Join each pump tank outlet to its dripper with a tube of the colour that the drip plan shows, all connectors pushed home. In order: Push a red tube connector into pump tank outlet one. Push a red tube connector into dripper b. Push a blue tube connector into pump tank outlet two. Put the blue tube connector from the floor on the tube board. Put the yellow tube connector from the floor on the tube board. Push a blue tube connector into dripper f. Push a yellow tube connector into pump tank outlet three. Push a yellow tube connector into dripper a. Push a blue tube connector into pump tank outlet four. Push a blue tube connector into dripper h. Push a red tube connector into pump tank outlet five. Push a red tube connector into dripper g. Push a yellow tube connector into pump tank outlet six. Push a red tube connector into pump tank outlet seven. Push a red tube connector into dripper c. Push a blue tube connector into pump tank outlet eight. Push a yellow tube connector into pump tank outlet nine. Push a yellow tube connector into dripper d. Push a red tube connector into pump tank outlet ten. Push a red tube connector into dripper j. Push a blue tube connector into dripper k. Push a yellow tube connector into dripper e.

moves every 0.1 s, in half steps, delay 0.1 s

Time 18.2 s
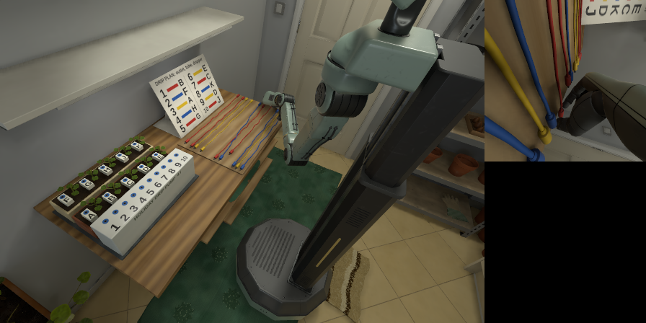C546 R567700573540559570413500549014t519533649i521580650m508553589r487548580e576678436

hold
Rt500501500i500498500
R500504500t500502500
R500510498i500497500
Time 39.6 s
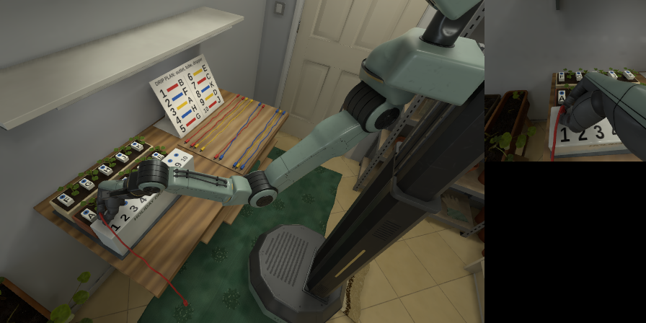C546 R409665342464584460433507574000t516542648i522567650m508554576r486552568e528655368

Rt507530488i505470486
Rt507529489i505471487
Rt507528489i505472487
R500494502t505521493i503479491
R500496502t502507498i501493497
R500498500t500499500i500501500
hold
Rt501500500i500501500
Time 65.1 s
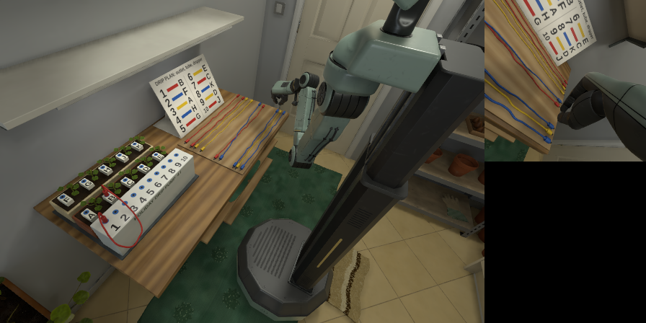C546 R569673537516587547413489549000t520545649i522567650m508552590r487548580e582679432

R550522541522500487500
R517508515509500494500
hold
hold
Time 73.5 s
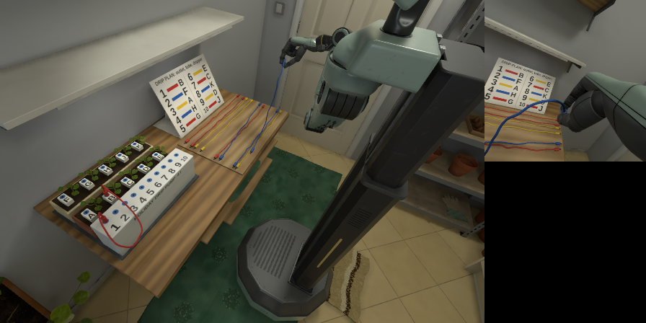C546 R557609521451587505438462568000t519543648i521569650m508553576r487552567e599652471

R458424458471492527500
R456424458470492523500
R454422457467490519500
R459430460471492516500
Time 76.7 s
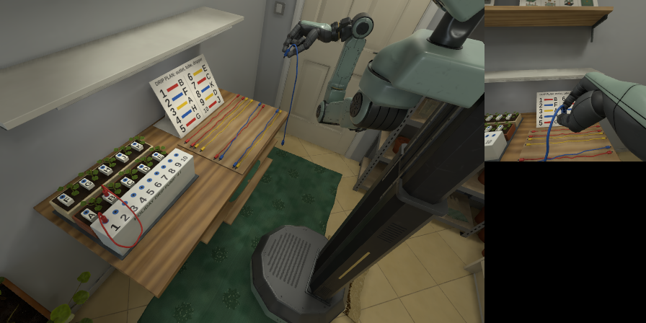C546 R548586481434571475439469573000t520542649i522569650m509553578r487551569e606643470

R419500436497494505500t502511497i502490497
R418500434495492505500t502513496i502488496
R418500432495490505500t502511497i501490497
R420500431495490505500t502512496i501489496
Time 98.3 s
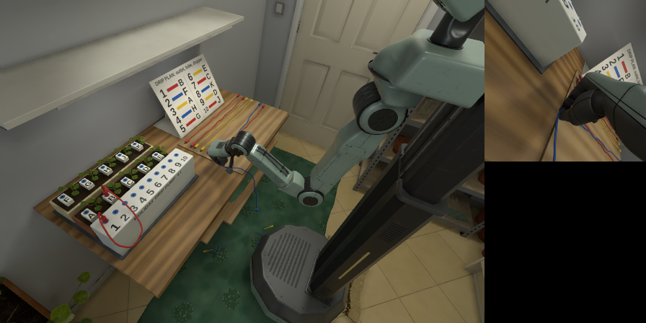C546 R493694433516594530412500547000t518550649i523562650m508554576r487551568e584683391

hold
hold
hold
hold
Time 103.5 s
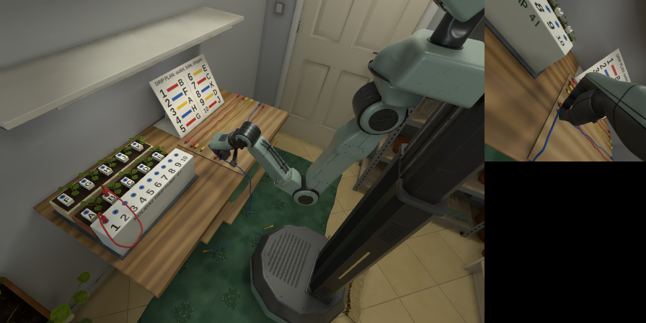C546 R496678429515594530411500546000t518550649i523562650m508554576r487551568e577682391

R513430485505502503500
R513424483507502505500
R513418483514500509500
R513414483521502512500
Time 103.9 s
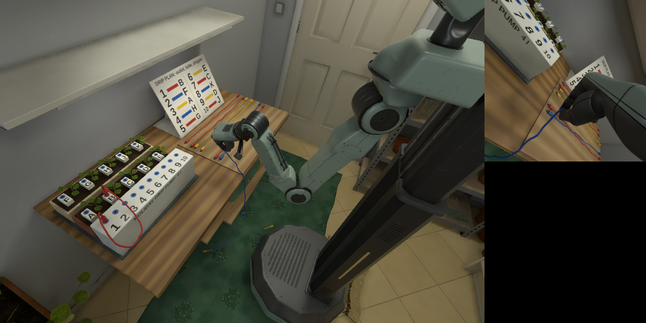C546 R498661426511593536412492546000t518550649i523562650m508554576r487551568e569679390

R513412483525504511500
R510410481526506509500
R508412482526508505500
R509412484525510501500
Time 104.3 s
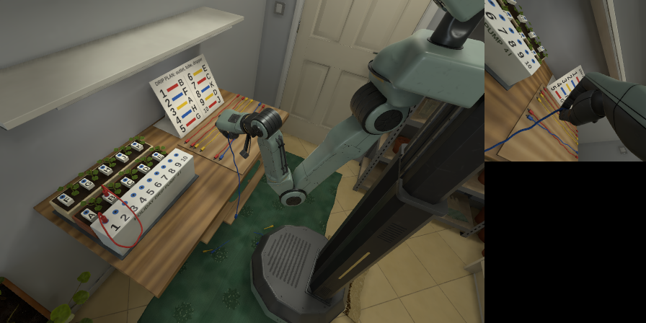C546 R501641423506585553415476547000t517550649i523562650m508554576r487551568e559676384

R509410484524508499500
R509408484520506498500
R509408486515506501500
R510410488509508506500
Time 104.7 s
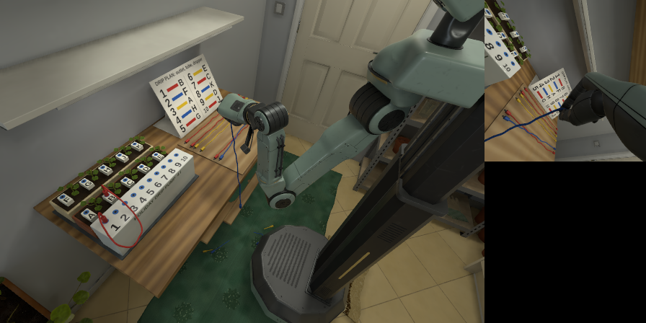C546 R503620420508576564417469547000t517550649i523562650m508554576r487551568e544667375

R510410488505508505500
R509408486505506503500
R508412488504504501500
R506414491504504499500
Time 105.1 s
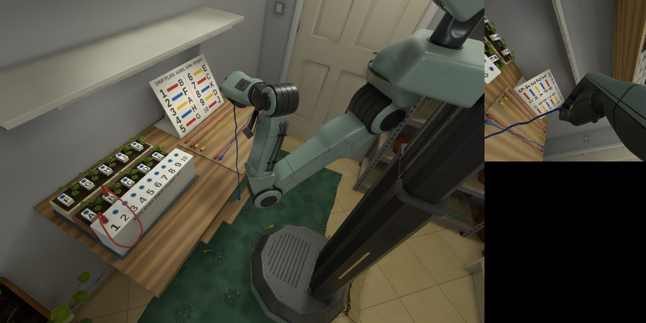C546 R505600417508574567421465550000t517550649i523562650m508554576r487551568e527651366

R505420493
R503424495
R503428497502502500500i502483494
R502432498
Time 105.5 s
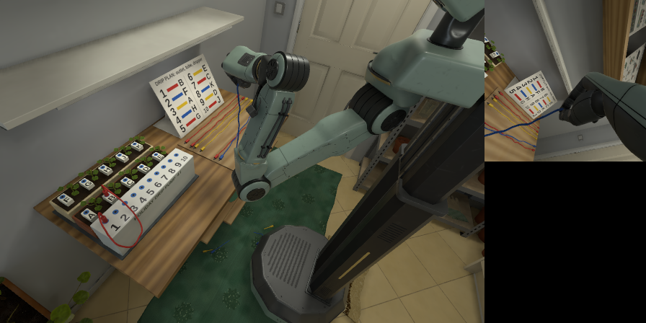C546 R506583415510573567421464551000t517550649i523562650m508554576r487551568e516633360

R500436500
R500438502
R497440503502500500500
R493446504504502501500
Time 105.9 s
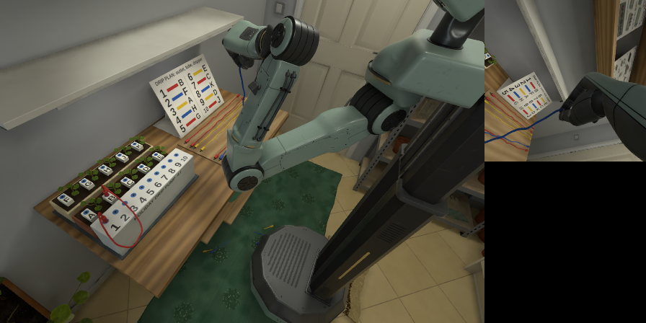C546 R506568416510573568421464551000t517550649i522562650m508554576r487551568e509618358

R484460510506502501500
R476472513506500501500
R472484514504500501500
R472492514
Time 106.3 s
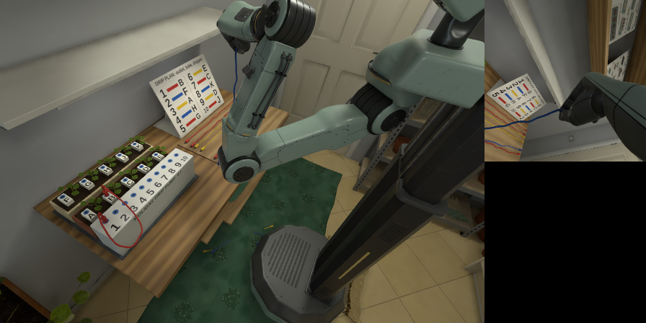C546 R501562418511571570422462550000t517550649i522562650m508554576r487551568e507614361

R472496514502500502500
R476498513
R485500507502500500500
hold
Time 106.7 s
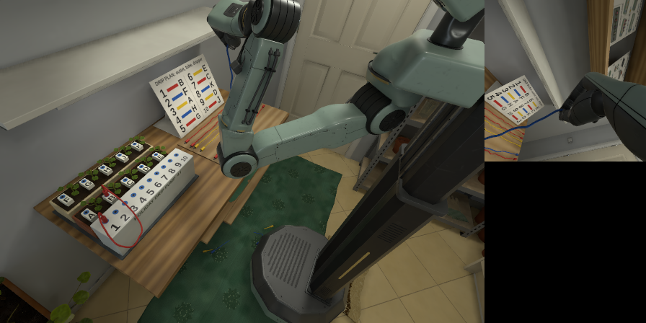C546 R496561421511570571422462550000t517550649i522562650m508554576r487551568e506615365

hold
hold
hold
hold
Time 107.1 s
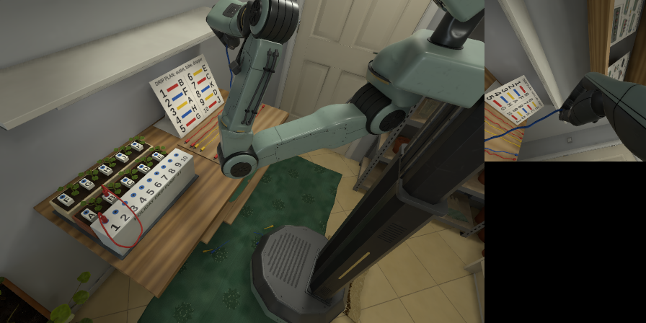C546 R496561421511569571422461550000t517550649i522562650m508554576r487551568e506615364

hold
hold
hold
hold
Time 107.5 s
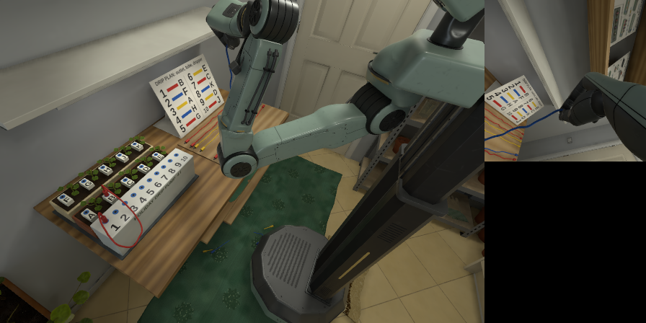C546 R496561421511569571422461550000t517550649i522562650m508554576r487551568e506615364

hold
hold
hold
hold
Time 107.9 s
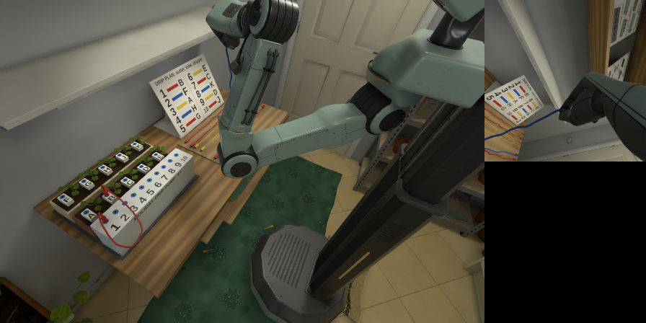C546 R496561421511569571422461550000t517550649i522562650m508554576r487551568e506615364

hold
hold
hold
hold
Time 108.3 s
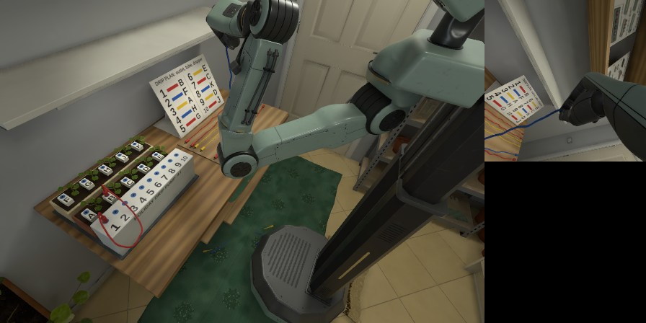C546 R496561421511569571422461550000t517550649i522562650m508554576r487551568e506615364

hold
hold
hold
hold
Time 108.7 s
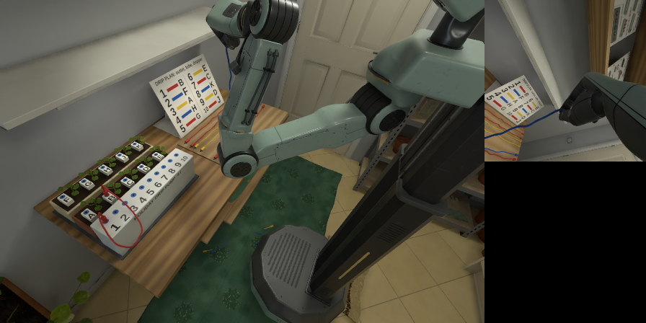C546 R496561421511569571422461550000t517550649i522562650m508554576r487551568e506615364

hold
hold
hold
hold
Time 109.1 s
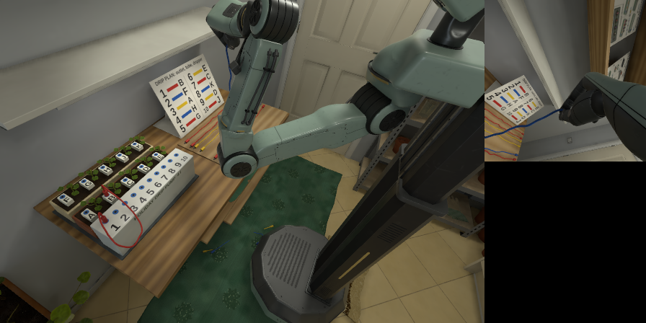C546 R496561421511569571422461550000t517550649i522562650m508554576r487551568e506615364

hold
hold
hold
hold
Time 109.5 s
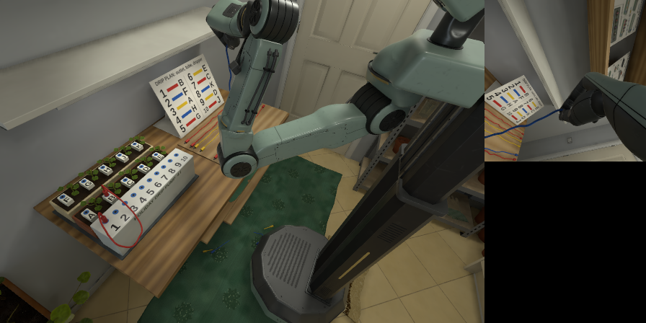C546 R496561421511569571422461550000t517550649i522562650m508554576r487551568e506615364

hold
R495512505
R488526511
R485534517
R490536521
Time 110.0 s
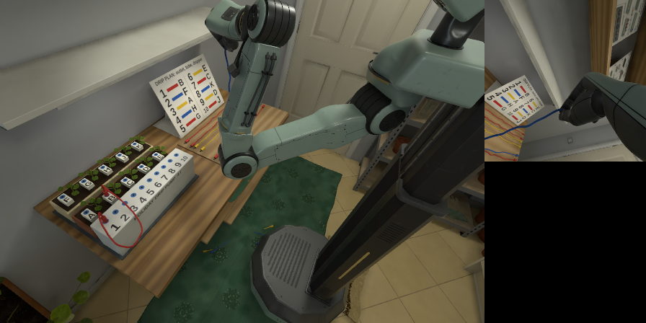C546 R494565422511569571422461550000t517550649i522562650m508554576r487551568e507620368

R500538531498498500500
R511538541
R519538551
R524536556500502500500
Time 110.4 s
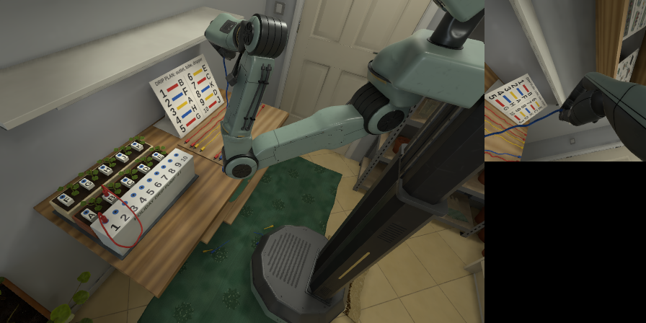C546 R495573430511570571422462550000t517550649i522562650m508554576r487551568e509628377

R524536556499508496500
R524538554498512492500
R524538554500516490500
R522540557500518490500
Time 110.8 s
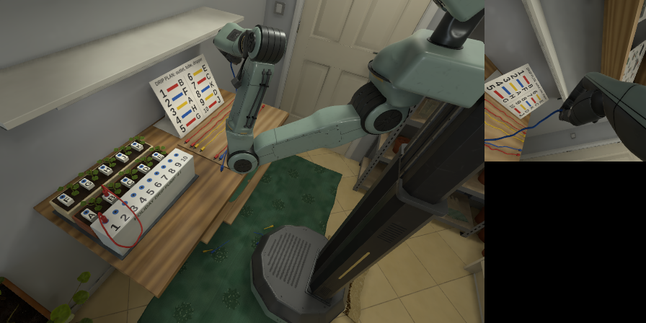C546 R501582442518570569424465555000t517550649i522562650m508554576r487551568e513636389

R522542557498518490500
R524544554498514492500
R520534539501498504500
R517522523503482514500
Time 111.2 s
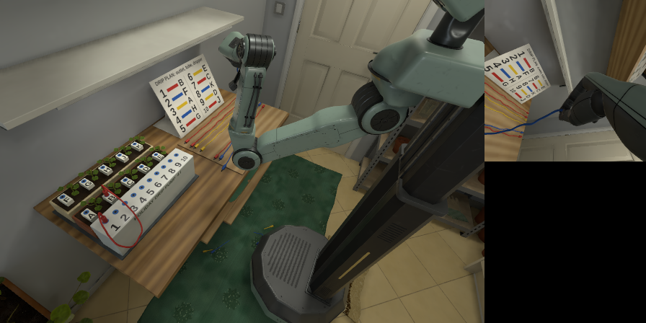C546 R506591454529569566429470563000t517550649i522562650m508554576r487551568e520644399

R519520521505480513500
R523530530502486508500
R524544544498496502500
R525554552495504497500
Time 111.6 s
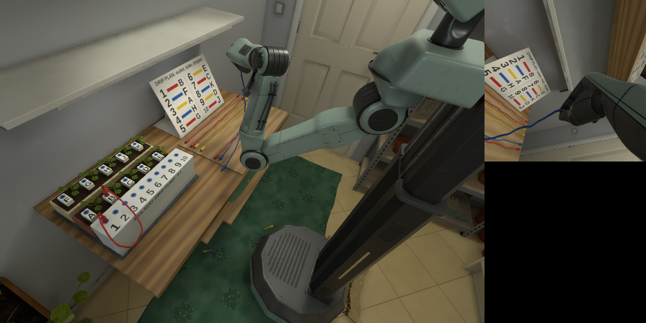C546 R510597460516570570424463554000t517550649i522562650m508554576r487551568e529653407

R528558553492504493500
R528556553491502494500
R530556555491502498500
R530556555489498498500
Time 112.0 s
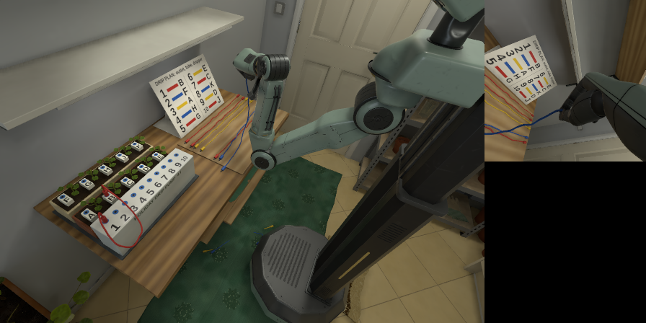C546 R516610472520573565424469558000t517550649i522562650m508554576r487551568e542661416

R530556555488494501500
R530556555486492503500
R532556555484490503500
R532554553480488504500
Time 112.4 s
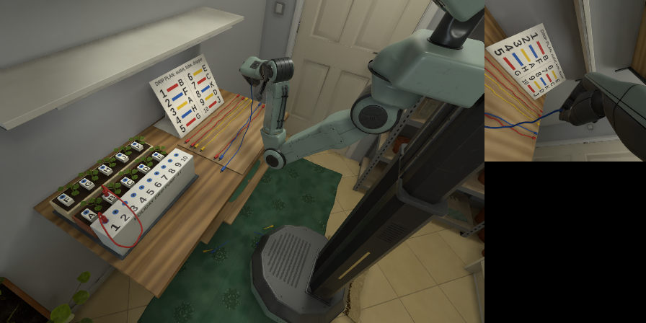C546 R523623484517579559422475557000t517550649i522562650m508554576r487551568e557667425

R529548549479486507500
R526542546477482509500
R526544546479484509500
R529550549483488506500
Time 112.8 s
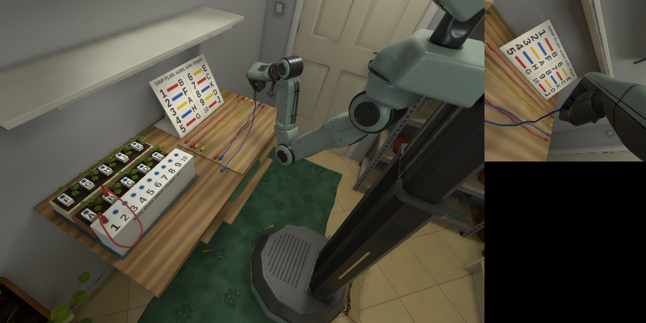C546 R529634495507588546417480552000t517550649i522562650m508554576r487551568e571669433

R530554553486492503500
R528556555490494500500
R528558553492496500500
R528558553492496500500
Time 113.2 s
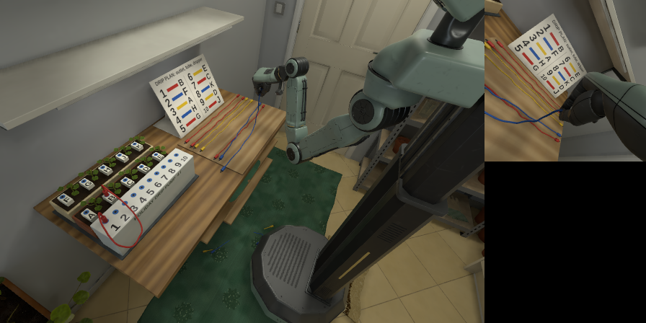C546 R535647506504593537414484549000t517550649i522562650m508554576r487551568e581671434

R530556555490496500500
R530556555490496500500
R528554553492498502500
R527552549494498501500
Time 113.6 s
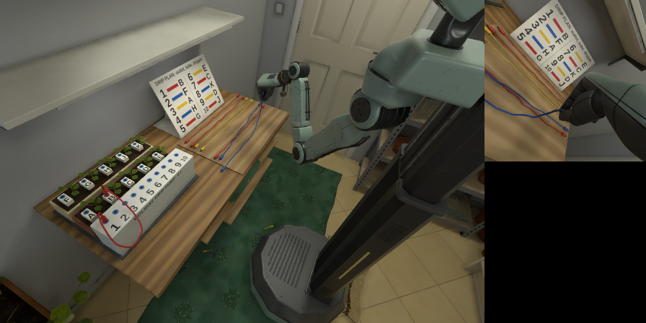C546 R542660518503596529413488547000t517550649i522562650m508554576r487551568e587671436

R526550546496498499500
R524548544
R523546542500500500500
R523544540
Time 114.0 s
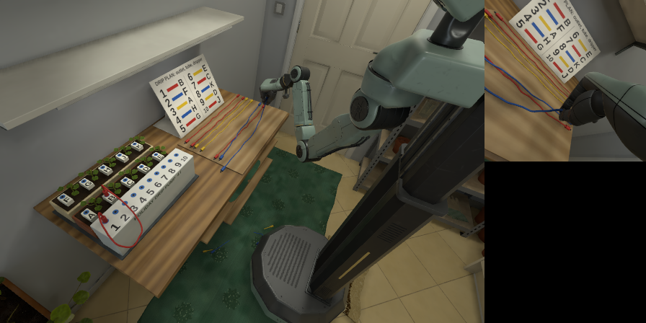C546 R548672528502597526412490547000t517550649i522562650m508554576r487551568e590671437

R522542538
R522544536
R522544536
R521542539
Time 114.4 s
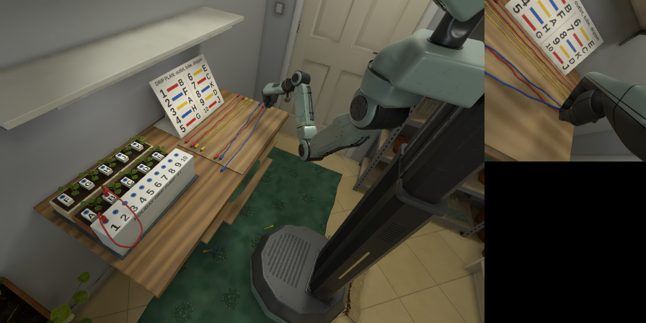C546 R553682537502597526412490547000t517550649i522562650m508554576r487551568e593670439

R522542538
R522542538
R523542540
R522542538
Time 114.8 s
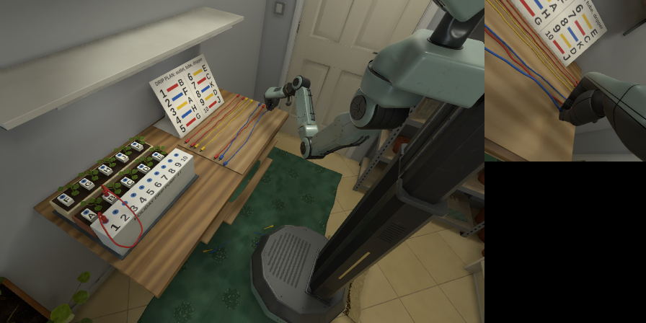C546 R558691546502597526412490547000t517550649i522562650m508554576r487551568e595668442

R516532525
R506512511
hold
R500498498500500500500t503515495i502486495
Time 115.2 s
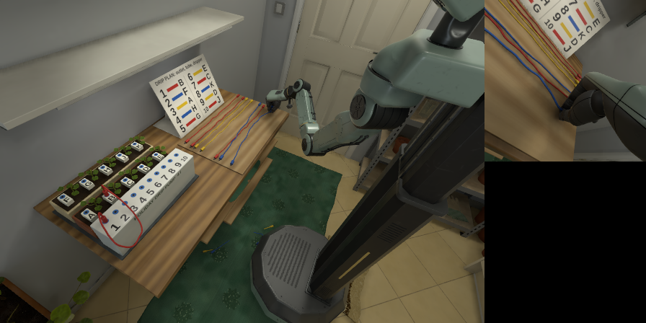C546 R561697550502597526412489547000t517550649i522562650m508554576r487551568e596667444

Ri503485495
Rt504516495
hold
Ri501485494
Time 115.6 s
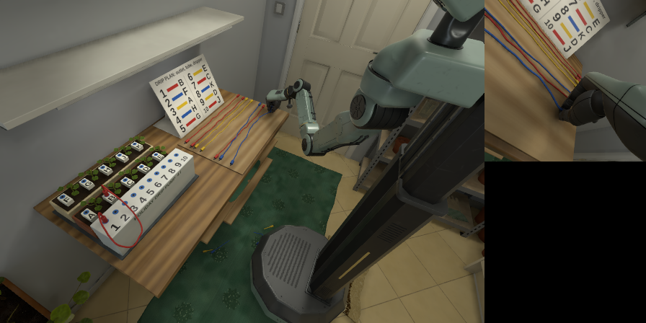C546 R561697550502597526412490546000t518550649i524562650m508554576r487551568e595668444

hold
Rt503511496i501490496m500499503r500499502
Rt503500498i500500499m500498509r500497507
Rt502493500i499507500m500499508r500499508
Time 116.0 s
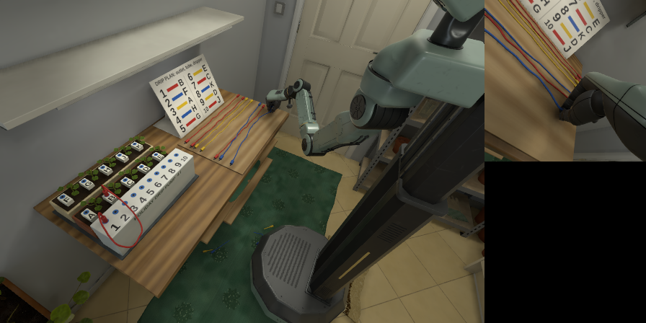C546 R561697550502597526412490546000t517550649i522562650m508553577r487551569e595668444

Ri499508500m500499509r500500508
Rt502495500m500500507r500499506
Rt501498500m500499504
Rm500501502
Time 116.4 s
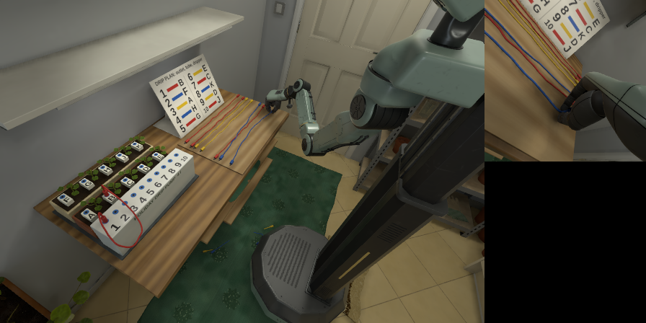C546 R560697550502597526412490547000t519543649i522570650m508552589r487549579e595668443

Rt500498500i500501500
Rt500495500i499504500
hold
hold
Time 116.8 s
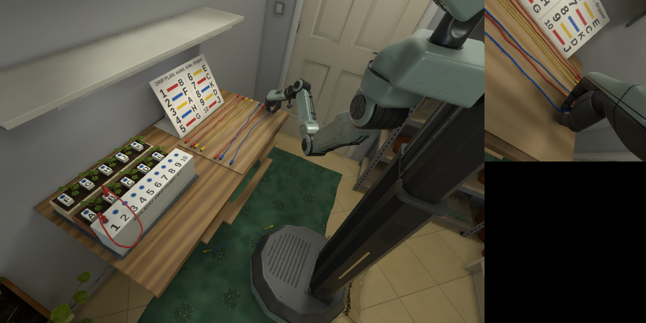C546 R560697550502597526412490547003t519540649i521572650m508553590r487548580e595668444

R500496500i500501500
R500480500
R500460500502500500500
R497452497509500494500
